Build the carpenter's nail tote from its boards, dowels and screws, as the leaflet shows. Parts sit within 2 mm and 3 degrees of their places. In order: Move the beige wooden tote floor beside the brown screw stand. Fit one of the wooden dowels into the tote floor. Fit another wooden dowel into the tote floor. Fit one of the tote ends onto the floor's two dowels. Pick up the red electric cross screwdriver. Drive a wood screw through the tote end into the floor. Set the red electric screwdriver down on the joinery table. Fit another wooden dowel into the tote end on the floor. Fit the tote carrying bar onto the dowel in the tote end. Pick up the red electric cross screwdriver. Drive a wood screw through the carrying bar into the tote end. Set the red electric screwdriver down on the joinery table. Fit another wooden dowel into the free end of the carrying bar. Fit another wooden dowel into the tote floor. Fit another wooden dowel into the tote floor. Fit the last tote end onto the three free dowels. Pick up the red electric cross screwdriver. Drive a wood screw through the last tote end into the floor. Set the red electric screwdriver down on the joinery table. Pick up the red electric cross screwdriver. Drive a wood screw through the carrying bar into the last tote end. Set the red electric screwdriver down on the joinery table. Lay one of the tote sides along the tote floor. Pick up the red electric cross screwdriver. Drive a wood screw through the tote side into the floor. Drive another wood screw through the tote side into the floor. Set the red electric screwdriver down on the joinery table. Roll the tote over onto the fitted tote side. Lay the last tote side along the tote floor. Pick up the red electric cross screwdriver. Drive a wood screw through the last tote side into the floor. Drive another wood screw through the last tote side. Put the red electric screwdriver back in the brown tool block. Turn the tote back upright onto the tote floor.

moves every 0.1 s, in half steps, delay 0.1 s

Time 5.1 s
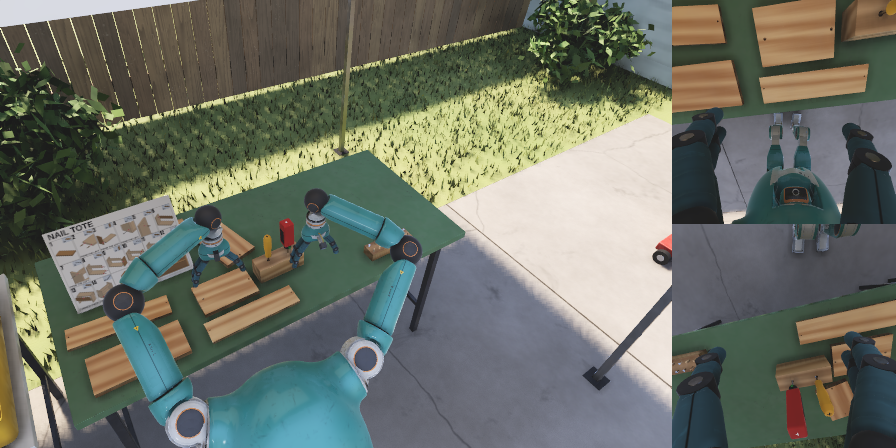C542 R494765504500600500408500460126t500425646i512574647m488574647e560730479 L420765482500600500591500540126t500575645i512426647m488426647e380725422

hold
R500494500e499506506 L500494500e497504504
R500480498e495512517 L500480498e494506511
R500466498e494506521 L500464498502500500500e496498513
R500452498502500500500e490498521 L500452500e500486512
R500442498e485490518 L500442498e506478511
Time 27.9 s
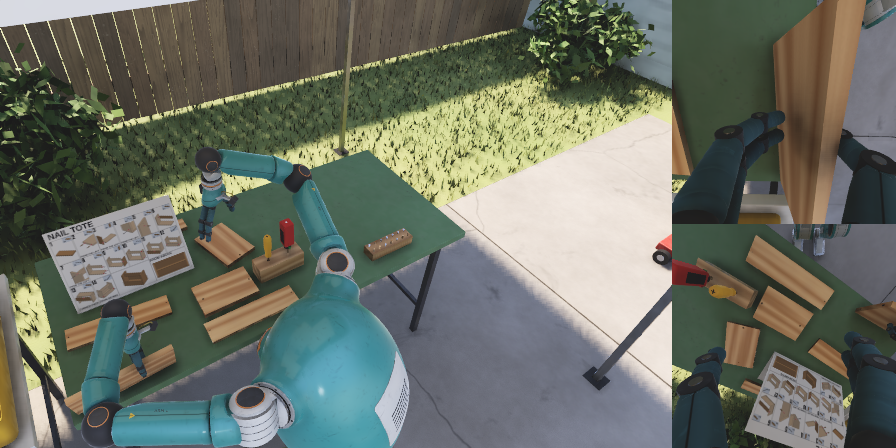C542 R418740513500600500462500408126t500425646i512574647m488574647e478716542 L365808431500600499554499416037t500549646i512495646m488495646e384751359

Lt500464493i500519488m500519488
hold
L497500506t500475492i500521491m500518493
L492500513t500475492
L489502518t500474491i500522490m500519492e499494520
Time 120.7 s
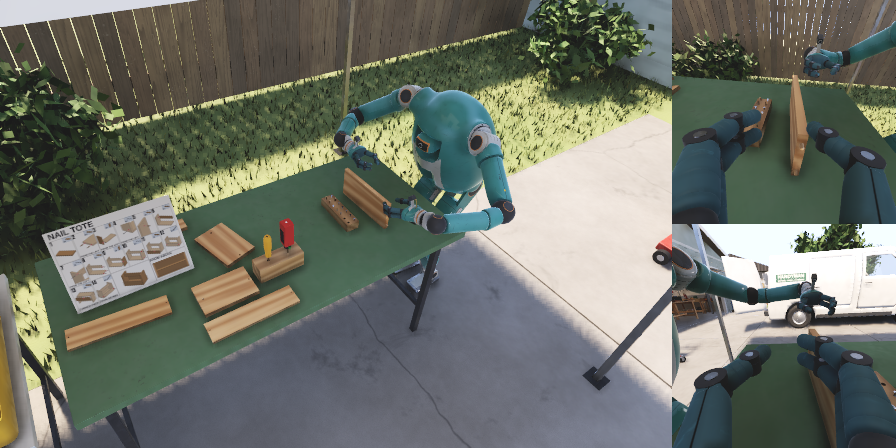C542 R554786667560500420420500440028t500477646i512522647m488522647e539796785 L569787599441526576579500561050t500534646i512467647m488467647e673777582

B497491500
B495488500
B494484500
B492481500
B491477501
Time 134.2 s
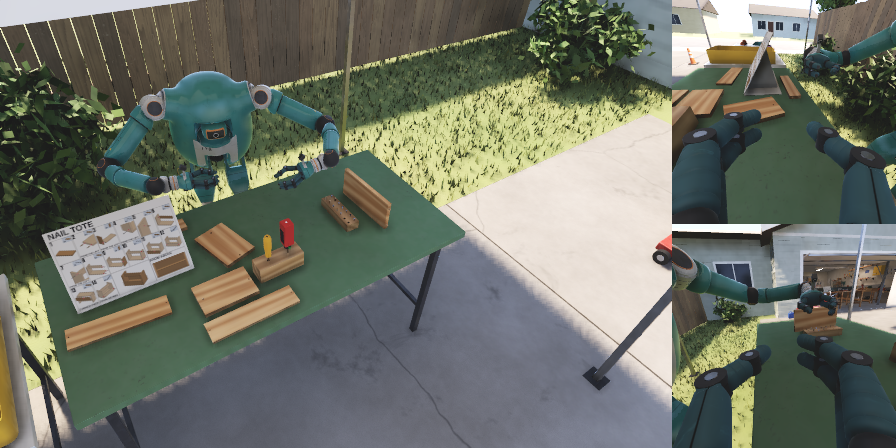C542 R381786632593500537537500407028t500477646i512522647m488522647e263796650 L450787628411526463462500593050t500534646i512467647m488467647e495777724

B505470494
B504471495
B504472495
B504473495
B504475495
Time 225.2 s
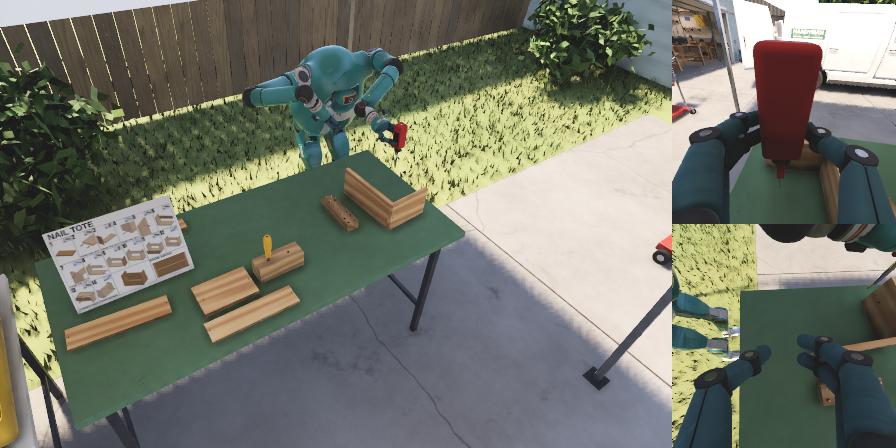C542 R512759695556579525551491414028t500477646i512522647m488522647e420739717 L579755667565519427425500434035t500525645i512473646m488473646e579721771

B495515503
B496513502
B497511501
B497508501
B498505501
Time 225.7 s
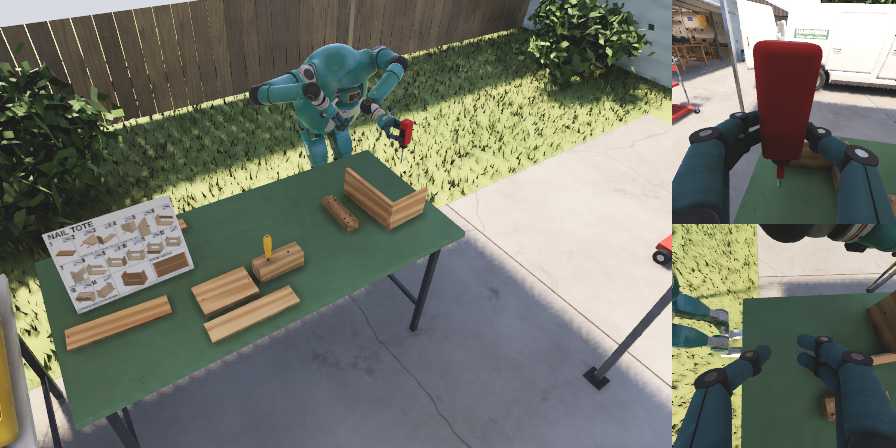C542 R518759701556579525551491415028t500477646i512522647m488522647e425739722 L586755674566519427426500433035t500525645i512473646m488473646e584721777

hold
B500501499
B500503496
B500506491
B500508486
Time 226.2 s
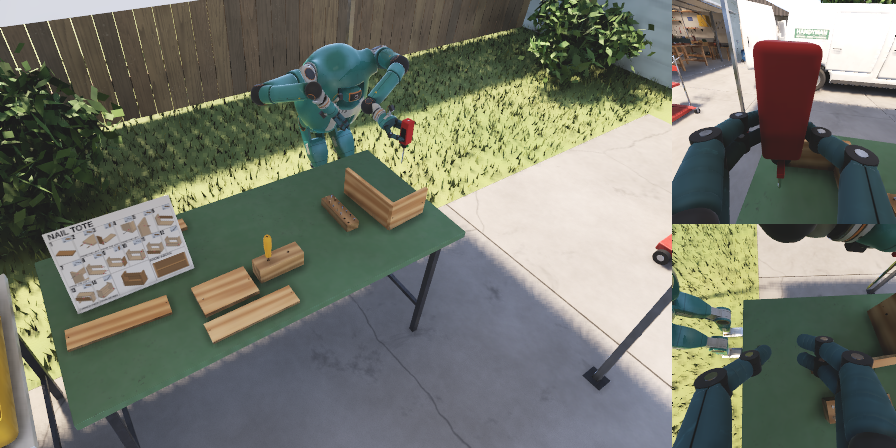C542 R518759702556579525551491414028t500477646i512522647m488522647e425739724 L585755674565519427425501434035t500525645i512473646m488473646e585721778

B500511481
B500513477
B500516473
B500518469
B501521464
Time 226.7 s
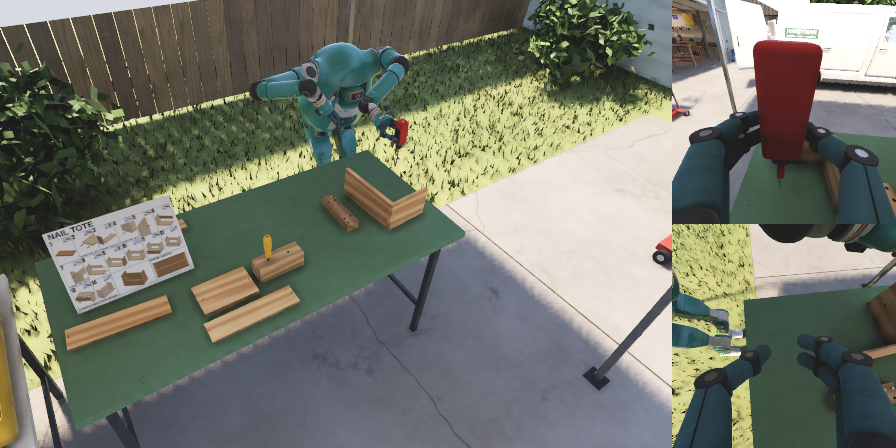C542 R512759706558579520543491410028t500477646i512522647m488522647e421739737 L577755672559519422420501440035t500525645i512473646m488473646e585721775

B501523460
R500500500500500502500 B501525456
B501527453
B501529449
R502500500 B502531446
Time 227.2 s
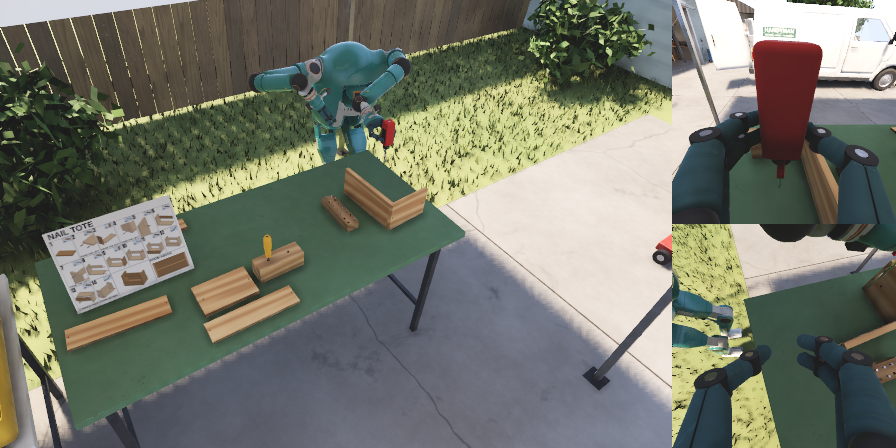C542 R503759714560580511528491404028t500477646i512522647m488522647e418739760 L562755670546519413411501454035t500525645i512473646m488473646e586721770

B502533443
B502534441
B502535438
B502537436
B502538434
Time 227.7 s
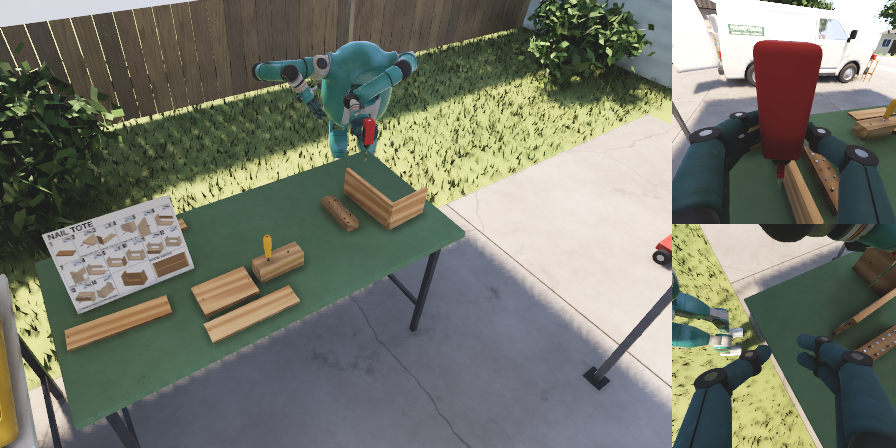C542 R492759727561580497506491401028t500477646i512522647m488522647e420739791 L540755671525519405403501474035t500525645i512473646m488473646e586721763

B502538433
B503539432
Lt500462480i500534486m500534486 B503540431
B503540430
B502540430
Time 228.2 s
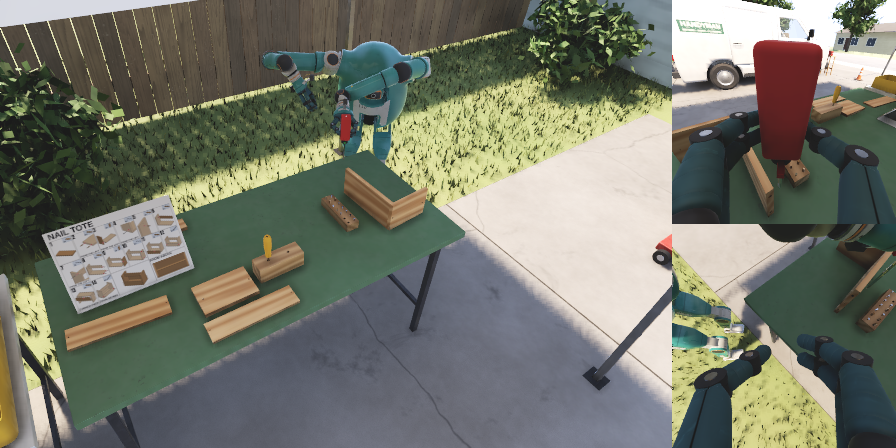C542 R484759745558580482481491402028t500477646i512522647m488522647e430739825 L516755678500519402400501500035t500525645i512473646m488473646e583721756

B502540431
B502540431
B503539432
B503538432
B502538434
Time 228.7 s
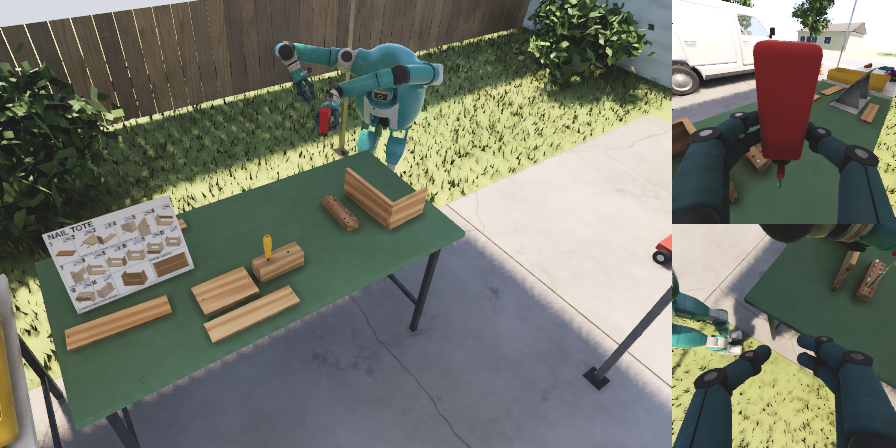C542 R480759764551580467456491411028t500477646i512522647m488522647e449739856 L494755692475519405403500526035t500525645i512473646m488473646e579721749

B502537436
B502536438
B502534440
B502533442
B502531445
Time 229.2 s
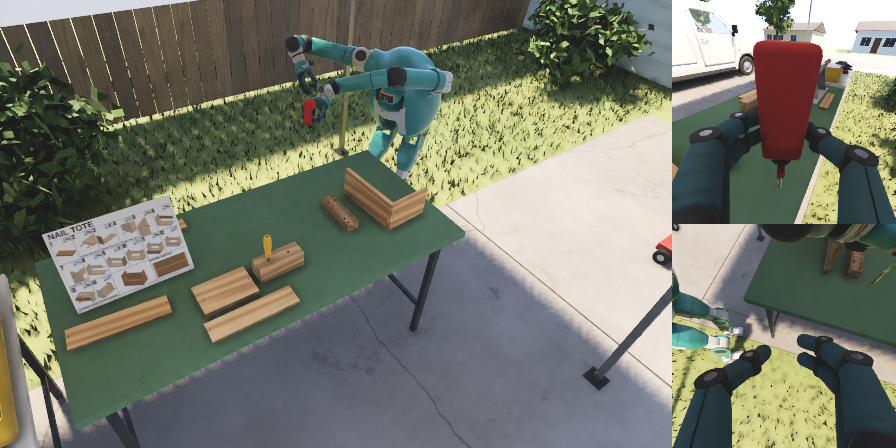C542 R482759782542580456436491423028t500477646i512522647m488522647e472739878 L478755709453519414412500548035t500525645i512473646m488473646e574721744

B501529449
B501528452
B501526455
B501523459
B501521464
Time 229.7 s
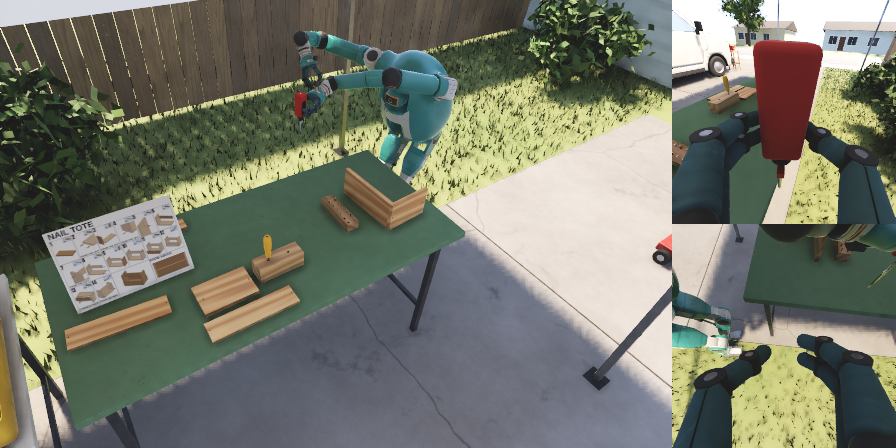C542 R485759795533580449423491436028t500477646i512522647m488522647e493739891 L468755724438519424422500563035t500525645i512473646m488473646e570721741

B501519468
B500516472
B500514476
B500511480
B500508485
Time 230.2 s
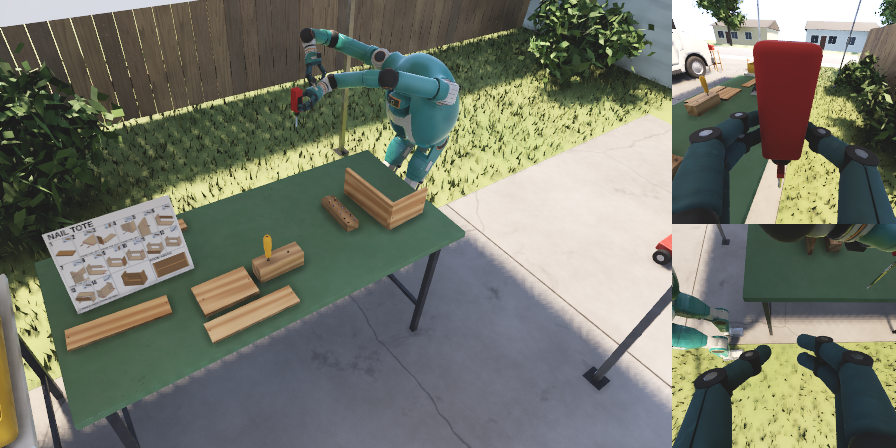C542 R489759803527580446417491445028t500477646i512522647m488522647e506739897 L464755734430519431430500571035t500525645i512473646m488473646e567721740

B500506490
B500503495
B500502499
B501503500
B503506500
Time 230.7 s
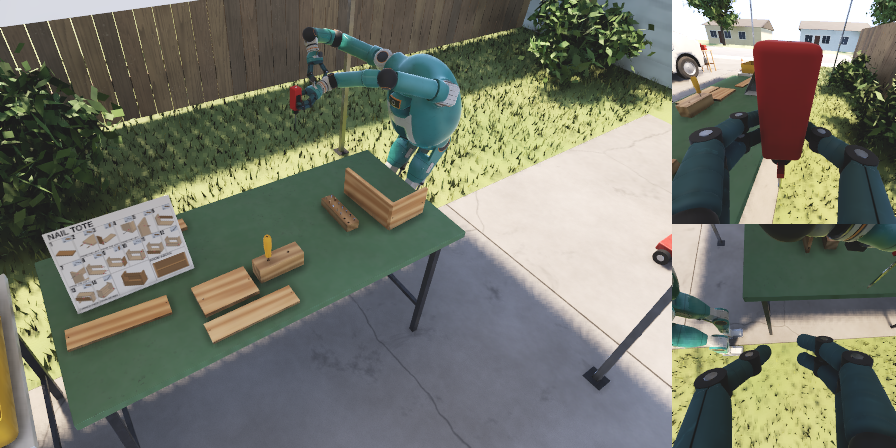C542 R490759805526580445416491447028t500477646i512522647m488522647e509739897 L463755736428519433432501573035t500525645i512473646m488473646e567721739

B504510500
B505514500
B506518500
B508521500
B509523500
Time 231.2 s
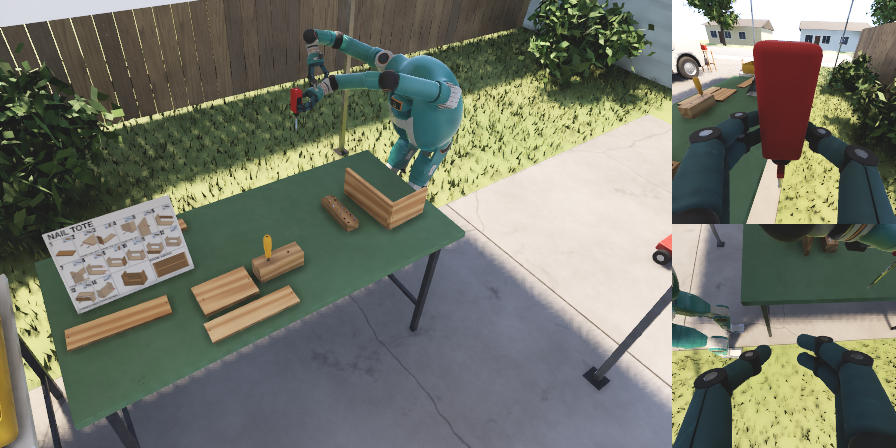C542 R492759797526580445416491447028t500477646i512522647m488522647e511739889 L465755729428519433432501573035t500525645i512473646m488473646e569721731

B510526500
B511528500
B512531499
B512533499
B513535500
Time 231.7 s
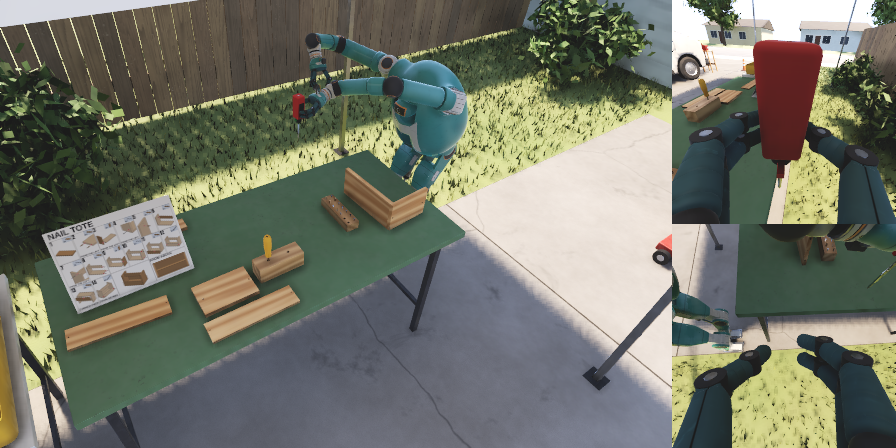C542 R495759782526580445415491447028t500477646i512522647m488522647e515739873 L469755713428519433432501573035t500525645i512473646m488473646e573721715

B514536500
B514537500
B514538500
B515539500
B515540500
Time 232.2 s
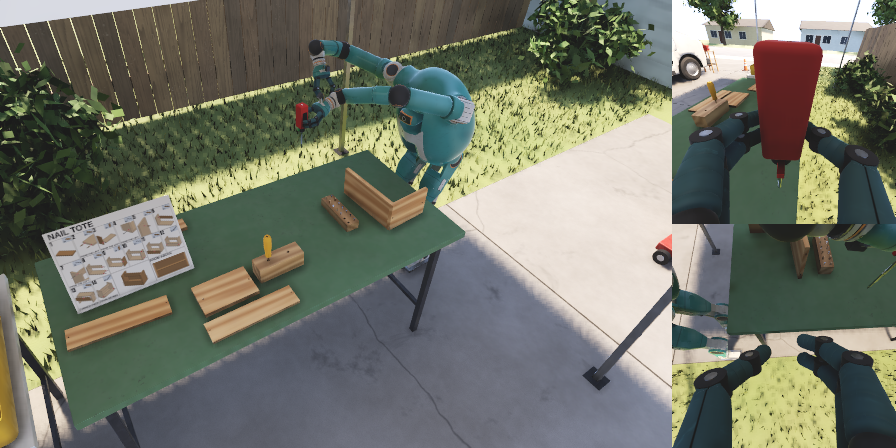C542 R500759761526580445415491447028t500477646i512522647m488522647e520739852 L474755692428519433432501573035t500525645i512473646m488473646e578721693

B515539500
B515538500
B514538500
B514537499
B514536499
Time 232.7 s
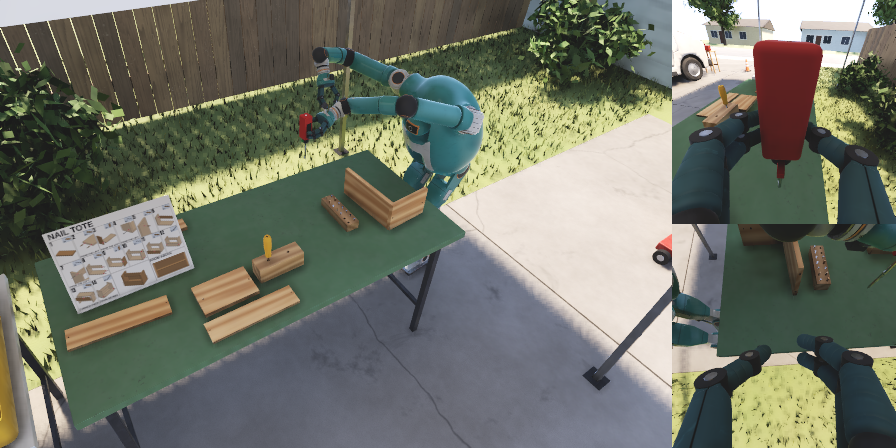C542 R506759739526580445415491447028t500477646i512522647m488522647e525739830 L479755671428519433432500573035t500525645i512473646m488473646e583721672

B513534500
B512532500
B511529500
B510527500
B509525500
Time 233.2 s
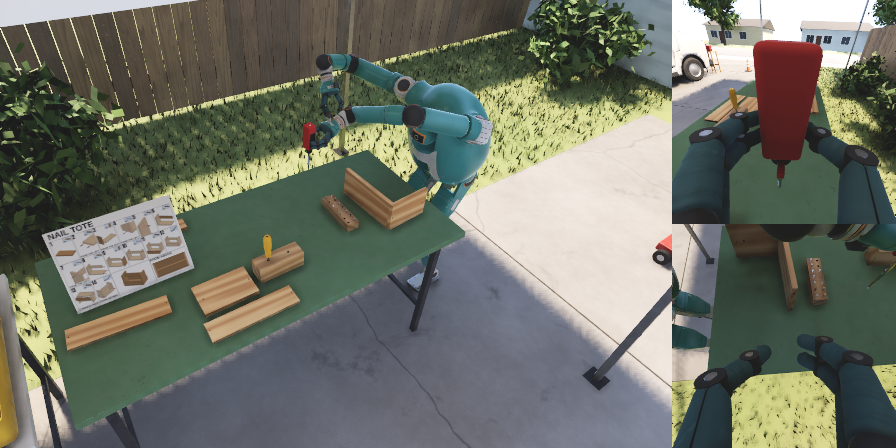C542 R510759721526580445415491447028t500477646i512522647m488522647e530739812 L484755652428519433432500573035t500525645i512473646m488473646e587721654

B508522500
B507518500
B506515500
B505512500
B503509500
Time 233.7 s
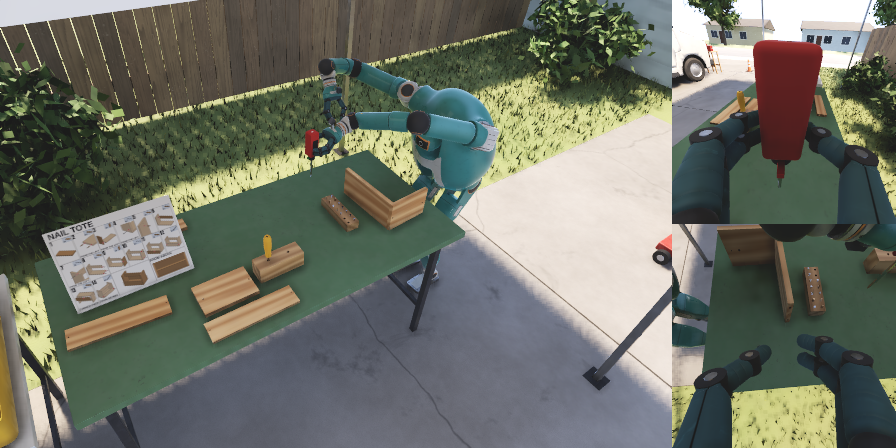C542 R513759710526580445415491447028t500477646i512522647m488522647e532739803 L486755642428519433432500573035t500525645i512473646m488473646e590721644

B502505500
hold
hold
hold
hold
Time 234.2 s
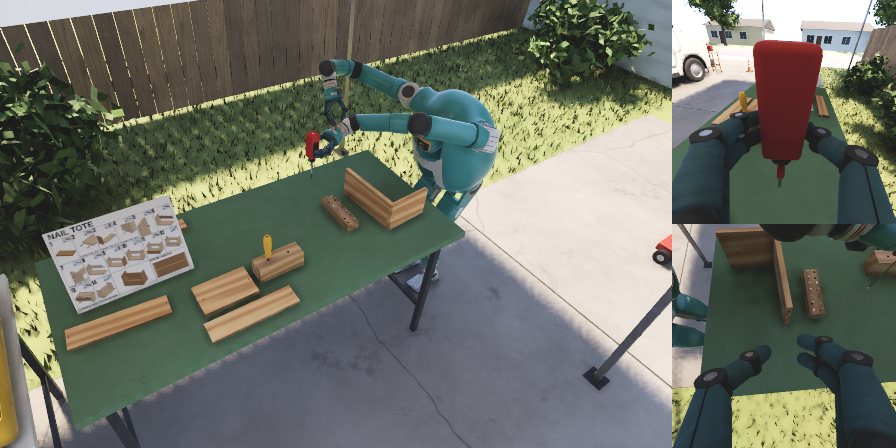C542 R513759708526580445415491447028t500477646i512522647m488522647e532739801 L486755640428519433432501573035t500525645i512473646m488473646e590721643

hold
L504498499514496502500
L507498497530494505500
L507496495535492508500
L507496495537490508500
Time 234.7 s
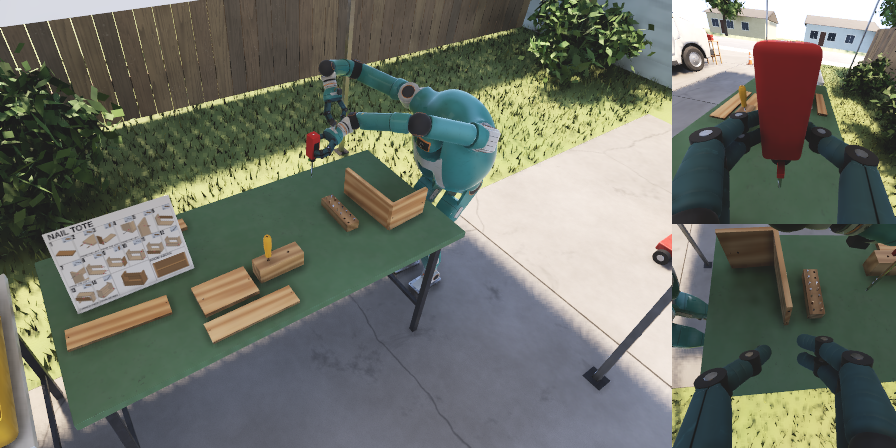C542 R513759708526580445415491447028t500477646i512522647m488522647e532739801 L487755640429527434430489571035t500525645i512473646m488473646e591721640

L507498495537490506500
L509498495535492506500
L509496495535492508500
L509496495535490508500
L507498493535488506500
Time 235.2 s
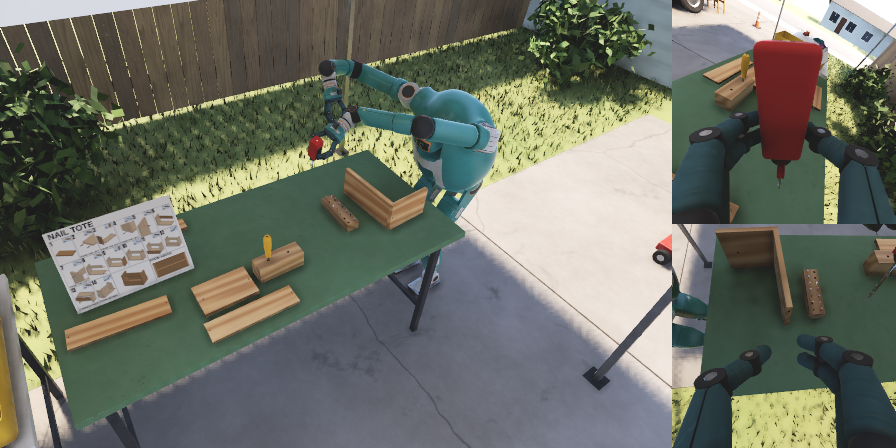C542 R513759708526580445415491447028t500477646i512522647m488522647e532739801 L490755638432543440426461556035t500525645i512473646m488473646e593720635

L507498495535486506500
L507496495534486506500t500463481
L509496495534486506500
L509498495535486506500
L507498495536486504500
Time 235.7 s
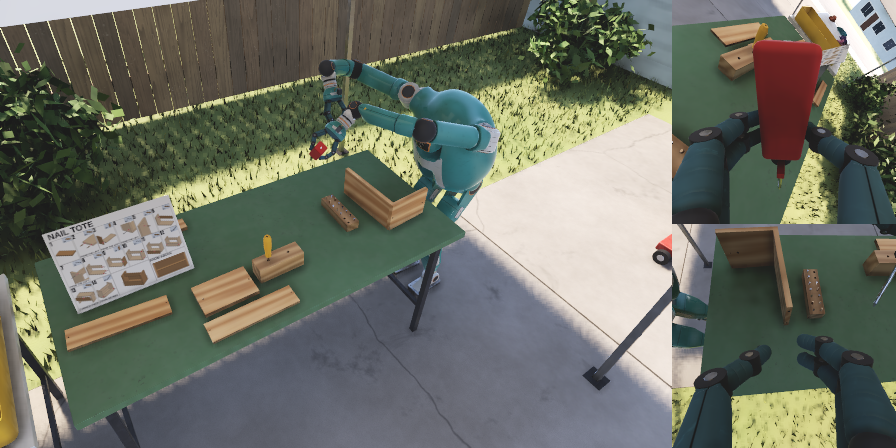C542 R513759708526580445415491447028t500477646i512522647m488522647e532739801 L492755637437558448424443530035t500525645i512473646m488473646e594721630

L507498495534486504500
L507496495534484506500
L507498495534482506500
L507498493532482503500e506496491
L509498495532482501500
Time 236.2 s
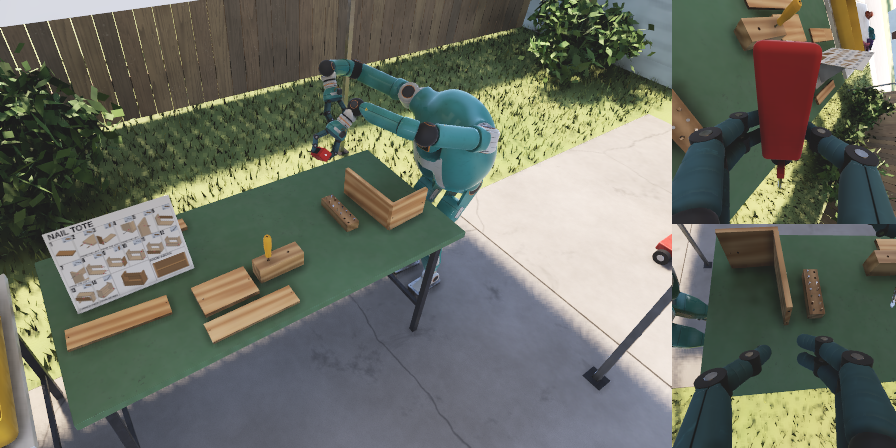C542 R513759708526580445415491447028t500477646i512522647m488522647e532739801 L494755636440570460425434498035t500525645i512473646m488473646e595722627

L509496495532482503500
L507498495532480503500
L507500493532480503500
L509500495532482501500
L509500495532482501500
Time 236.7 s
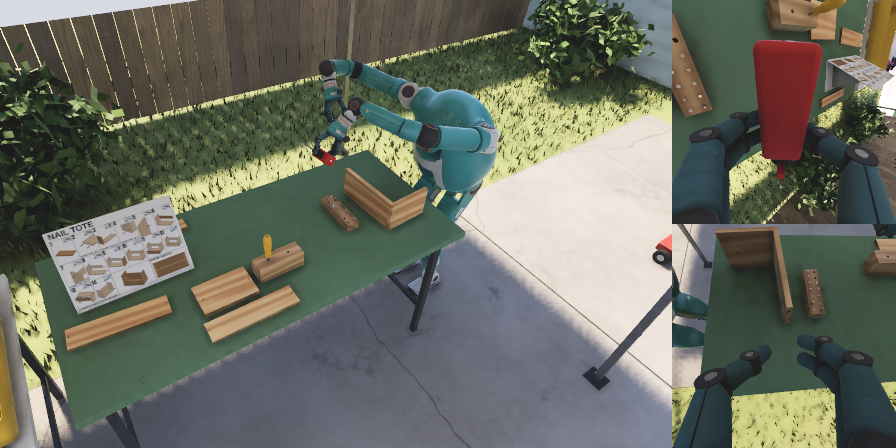C542 R513759708526580445415491447028t500477646i512522647m488522647e532739801 L496756635444578472430438465035t500525645i512473646m488473646e597724623

L507498493532480501500
L507500493533478499500
L507500495531478499500
L507498495530478501500
L509500495531478499500
